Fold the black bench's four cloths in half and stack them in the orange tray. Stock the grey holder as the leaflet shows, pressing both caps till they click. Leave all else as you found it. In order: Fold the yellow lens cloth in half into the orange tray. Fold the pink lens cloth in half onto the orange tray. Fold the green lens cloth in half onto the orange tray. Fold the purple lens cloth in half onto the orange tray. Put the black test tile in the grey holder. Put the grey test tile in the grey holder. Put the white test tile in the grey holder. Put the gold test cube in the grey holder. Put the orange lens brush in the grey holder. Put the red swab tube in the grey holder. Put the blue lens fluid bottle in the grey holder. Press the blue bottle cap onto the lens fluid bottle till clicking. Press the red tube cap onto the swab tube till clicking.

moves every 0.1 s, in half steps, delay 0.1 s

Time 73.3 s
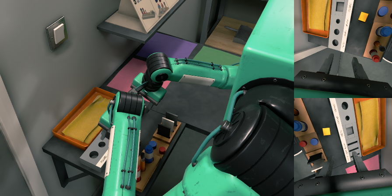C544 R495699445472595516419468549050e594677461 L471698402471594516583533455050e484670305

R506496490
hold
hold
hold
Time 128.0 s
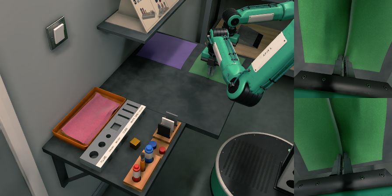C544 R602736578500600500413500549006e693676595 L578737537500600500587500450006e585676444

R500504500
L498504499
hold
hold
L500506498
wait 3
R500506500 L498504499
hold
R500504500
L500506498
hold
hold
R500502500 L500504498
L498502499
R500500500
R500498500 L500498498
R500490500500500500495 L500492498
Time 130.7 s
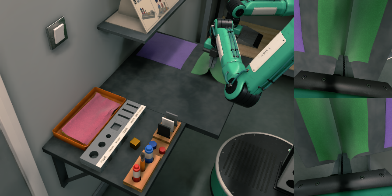C544 R601722579494600503413493549002e694674598 L577723537494600504587507451002e582675442

R495438503507500511500 L494436499505500511500
R495440503507500513500 L494440501507500513500
R497442503508500515500 L496442501508498515500
R497442503510500514500 L496442499508498517500
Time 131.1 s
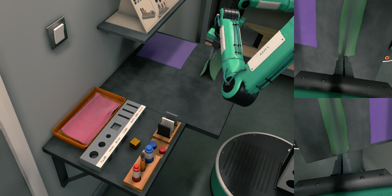C544 R599709580485599508414483549002e695673601 L575710537485599509586517452002e580673442

R497444503510500514500e503498505 L494442499508500517500
R495444503510500516500 L494442499508500517500
R495444503510500516500 L494442499508500517500
R495442503510500514500 L494442499508500515500
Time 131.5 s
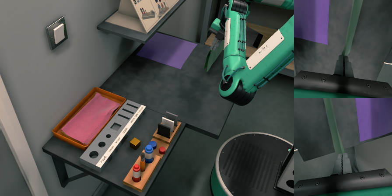C544 R598698580474595514417470547002e696672603 L574697538474595515583530454002e577672442

R495442503510500514500 L494444499508498515500
R495440503510500516500 L494442499508498517500
R495440503510500516500 L494442501508500517500
R495440503510500514500 L496442499508500517500
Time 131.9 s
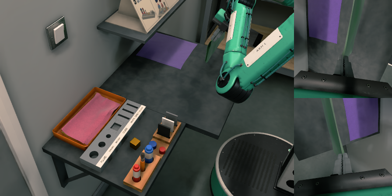C544 R597684581462590521421457544002e695670606 L573684539462590521579543456002e573670444

R495446503510500514500 L496444499508500515500
R499466502 L496464499504498509500
R500486502503500503500
hold
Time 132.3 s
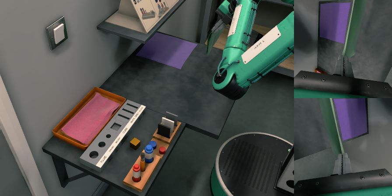C544 R596677582457587524424450542002e694670607 L572677539457587525576550458002e572668445

hold
hold
hold
B500503500
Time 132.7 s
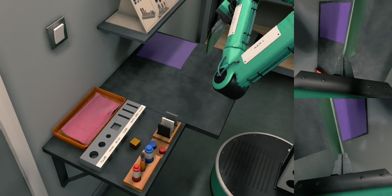C544 R596676582456587524424450542002e694669607 L572677539456587524576550459002e572668446

B501509500
B502516500
B503524500
L496500491 B503531500
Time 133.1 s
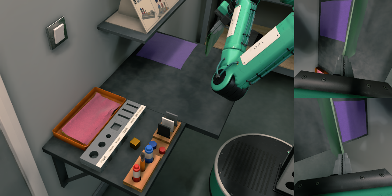C544 R593677577456587524424450542002e690669602 L569676534456587524576550458002e568668440

B504537500
B504542500
B505548500
B505554501
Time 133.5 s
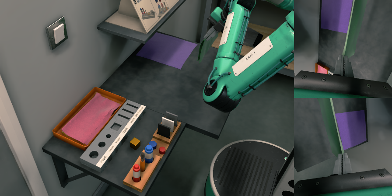C544 R584677565456587524424450542002e683669592 L560676522456587524576550459002e561668430

B506559501
B507563500
B507567500
B507570501
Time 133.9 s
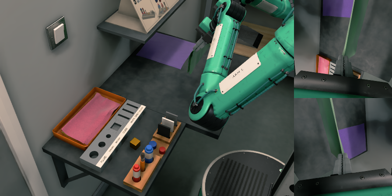C544 R567676541456587524424450542002e665669566 L544676498456587524576550459002e543668405

B507573501
B508574500
B508574500
B508575501
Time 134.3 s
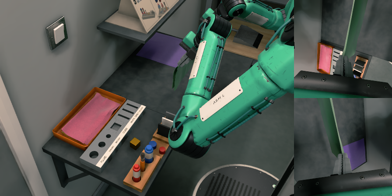C544 R552676518456587524424450542002e652669547 L528676476456587524576550459002e530668386

B508575501
B508574500
B507572500
B507571500
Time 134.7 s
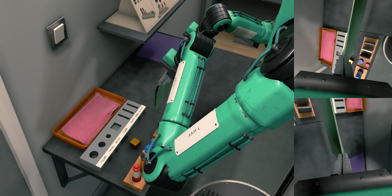C544 R534676492456587524424450542002e634669522 L510676450456587524576550459002e512668360

B507567501
B507563501
B506559501
B506556500
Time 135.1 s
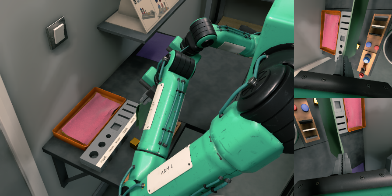C544 R518676469456587524424450542002e618669498 L494676426456587524576550459002e496668336

B505550500
B504544500
B504538500
B504532500
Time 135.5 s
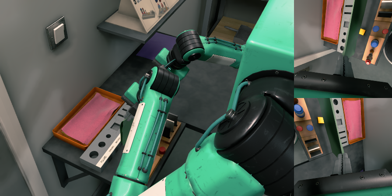C544 R505676451456587524424450542002e603669477 L481676408456587524576550459002e482668315

B503525500
B501518500
B501511500
hold
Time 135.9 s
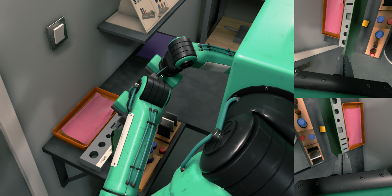C544 R500676444456587524424450542002e599669470 L477676401456587524576550459002e477668308

hold
R502500501500500500500 L502498501500500500500
R502498500 L502498500
hold
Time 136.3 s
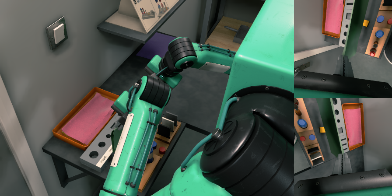C544 R501676444456587524424450542002e598669470 L477676402456587525576550459002e477668308

hold
hold
R485518522 L484520520
R469538543500500498500 L469538543498500499500
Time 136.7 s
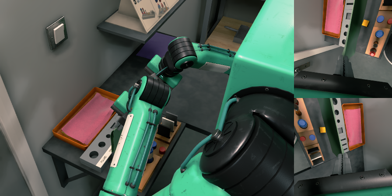C544 R499677445456587524424450542002e598669471 L476678403456587525576550459002e477668308

R462546555497500497500 L462546555
R462546555 L462544557498500499500
R461546553500500498500 L464546554497502497500
R465544550500500498500 L467544551
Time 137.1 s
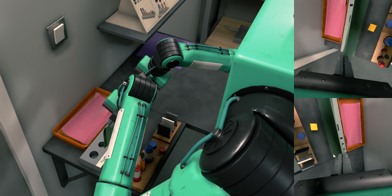C544 R491687457458588523423452542002e598667474 L468687415458588522577547458002e476668315

R469536541500500498500 L471536542500500498500
R473528533500500498500 L476528537500500498500
R476524528499500496500 L477524532
R478522528 L477524530499500496500
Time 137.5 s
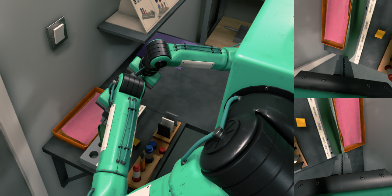C544 R485694465460589522422455543002e595666475 L462694423459589521578546457002e476667321

R478522530498500499500 L478524528
R478522528498500499500 L478522526
R477516522 L477518522
R473510517 L475512516
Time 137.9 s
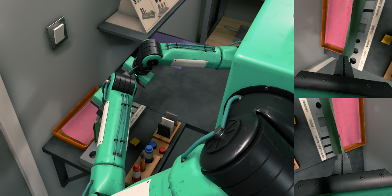C544 R480699471461590521421456543002e592666476 L457699429461590521579544457002e476666326

R472508513 L472508513
R474508511 L472506513
R474508511 L474508512500500498500
R474508512 L474510512
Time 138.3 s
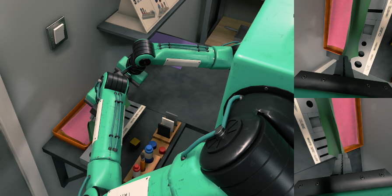C544 R474702474461590521421456543002e587666476 L451701432461590521579544457002e475664329

R474514512 L474514512
R474520512 L472518513
R474524512 L472524513
R474522512 L474524512
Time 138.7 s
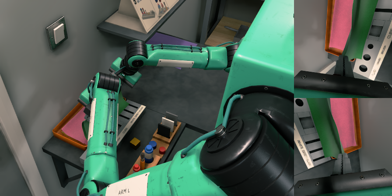C544 R469705477461590521421456543002e583666475 L446705435462590520579543457002e474663331

R476524512500500500500 L478526510
R478526510500500498500 L480526509
R480528509 L480528509500502498500
R482526509500500498500 L480528509
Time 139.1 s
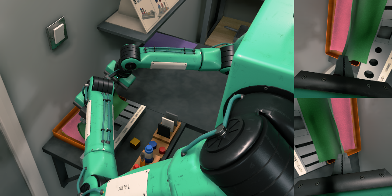C544 R463711480462590520421457543002e578666474 L441711438462590520579543457002e475662334

R483524508 L482524509500500498500
R485520506 L485520506
R485518508500502498500 L487518505
R485516508 L487518505500500498500
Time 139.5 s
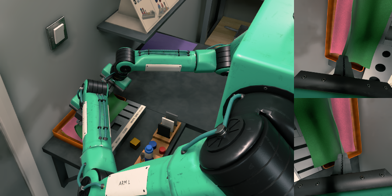C544 R460717482463591520420458544002e574666472 L437716440463591520580542456002e475661337

R485516506 L485518506
R485518506 L483516506
R485518508500500498500 L483516506500500500500
R485514508 L485514508
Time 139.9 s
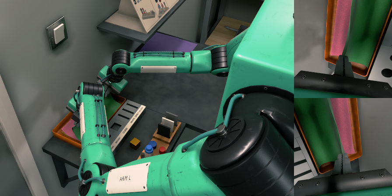C544 R456721484465592519420460544002e569666471 L433721442464591519580541456002e475659342

R483514506 L485516508500500498500
R483514506 L485514506
R485514508500500498500 L483514506
R485512508 L483514506500500500500
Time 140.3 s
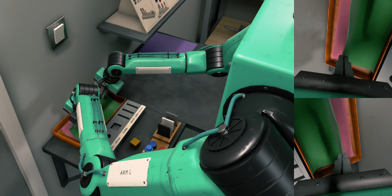C544 R452725486466592519420461544002e564665470 L429725444465592519580539456002e476657346

R485510506 L485510508
R487508505 L487508505
R489506505 L491506504
R489506505 L490506502
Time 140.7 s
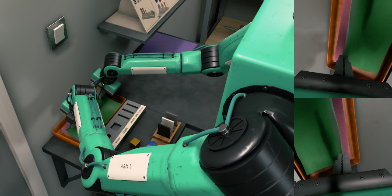C544 R449727488466592519419461544002e561664469 L426727446465592519581539456002e476655350

R490506502 L488506503
R490504502 L488504503
R494502501 L494502501
hold
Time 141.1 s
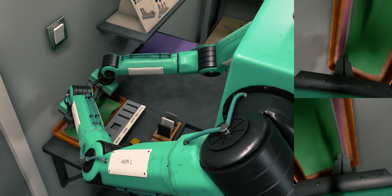C544 R447729489466592519419461545002e558663468 L424729447465592519580539456002e476654352

hold
hold
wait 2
L501498496
R499496496 L501496494
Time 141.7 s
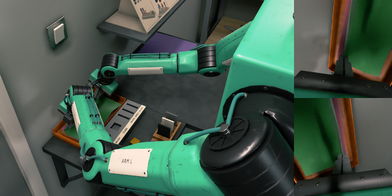C544 R447729489466592519419461545002e558663468 L424729447465592519580539456002e476654353

hold
hold
hold
R501498498500500500511 L500498498500500500511
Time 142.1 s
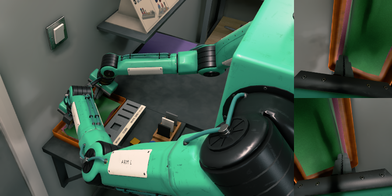C544 R447729489466592519419461544002e558663468 L424729447465592519580539456002e476654352

hold
hold
hold
R501496498500500500513 L503498497500500500513
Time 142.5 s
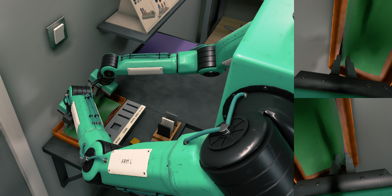C544 R447729489466592519419461545013e558663468 L424729447465592519581539456013e476654352

hold
hold
hold
R501492498500500500503 L501492496500500500503
R503484495 L503482495
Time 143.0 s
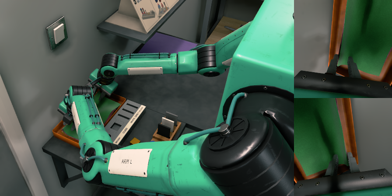C544 R447729489466592519419461545026e558663468 L424729447465592519581539456026e476654352

R505476495500500502504 L507474494500500500503
R507472494 L507472494
R507472494500500500503 L506474492500500500504
R507474494 L505474495
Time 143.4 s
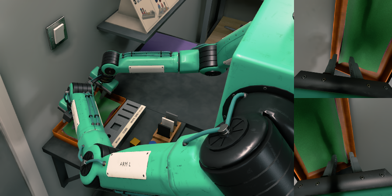C544 R448724488465592519420461545036e560663470 L425724446465592518581539455036e475655349

R518472487500500498503 L516472488500500498503
R535468473499500496500e525510502 L535466473499500496500
R550466461499500494504 L550466459499500496504
R555464456499500494500 L555464456499500496500
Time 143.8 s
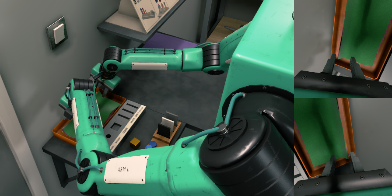C544 R453718485467593518419462545043e566665471 L430718443467593518581538455043e474658342

R556464458497500495503 L555464456497500495503
R554466458497500495500 L554466458496500493500e495510464
R552468461497500495504 L554466460496500493504
R554466458497500495500 L556466460497500495500
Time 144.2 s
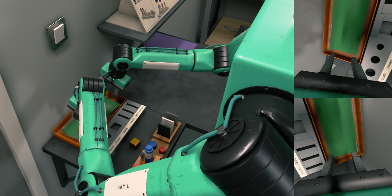C544 R464711476470594516418466545050e575666472 L441711434470594516582534455050e473661332

R555468456497500495500 L557470457497500495500
R558476453 L558476453
R560482452499498496500 L562482450497500497500
R562482452499498496500 L561484448
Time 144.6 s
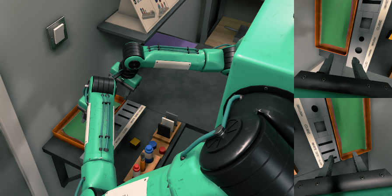C544 R474706469473595515417469546050e581667473 L451706427473595515583531454050e474664326

R562482450497500497500 L562484450499500496500
R562484450 L562484450
R562484452499500496500e536510489 L562482450497500497500
R562482452499500496500 L562482450497500497500
